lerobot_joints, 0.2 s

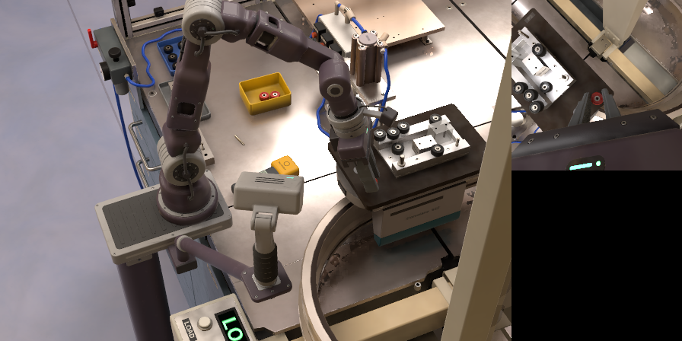R joints 6 8 -18 113 0 41 8, 433 -190 226, 27 -16 -95, -51 -86 0, 25. Camera -138 -1146 1457, 22 64 -74, 93 -37 -4
{"j1.pos": 5.9, "j2.pos": 8.1, "j3.pos": -17.7, "j4.pos": 113.5, "j5.pos": 0.2, "j6.pos": 41.0, "j7.pos": 7.6, "grip.pos": 22}

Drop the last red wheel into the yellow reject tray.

{"j1.pos": -0.5, "j2.pos": 1.7, "j3.pos": -15.3, "j4.pos": 116.1, "j5.pos": -5.4, "j6.pos": 44.9, "j7.pos": 17.2, "grip.pos": 0}
